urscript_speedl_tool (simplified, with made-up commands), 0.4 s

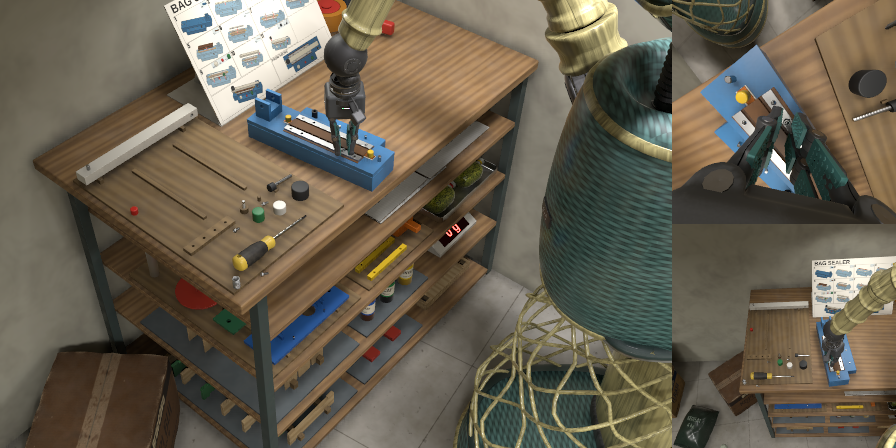R 22 1195 1469, -1 100 5, -100 0 -9, 15. Base. Camera 1276, 0 70 71, 100 0 0

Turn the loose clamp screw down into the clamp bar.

speedl(in_tool([0.009, 0.016, -0.001, -0.10, 0.01, -2.18]), a=5)
rq_move(220)
set_base([0.000, 0.000, 0.000])
